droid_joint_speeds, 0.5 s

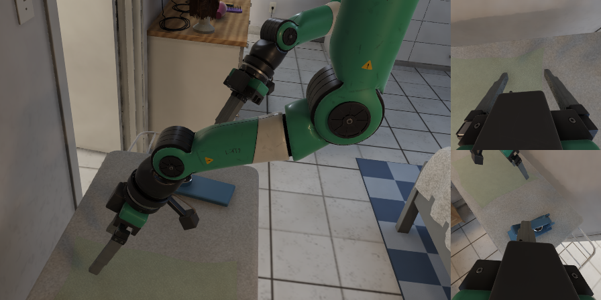R joints -36 -35 116 11 -41 -18, 171 -34 1030, 44 49 -76, 74 -67 0, 0. L joints 0 -6 77 0 -42 0, 330 200 924, 48 0 -88, 0 -100 0, 80. Torso joints 554. Base. Camera 138 672 1471, 1 -83 -56, -99 -7 9

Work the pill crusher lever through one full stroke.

[-0.49, 0.15, -0.48, -0.48, 0.16, 0.78, 1.00, 0.00, 0.00, 0.00, 0.00, 0.00, 0.00, 0.00, 0.000, 0.000, 0.000, 0.000]
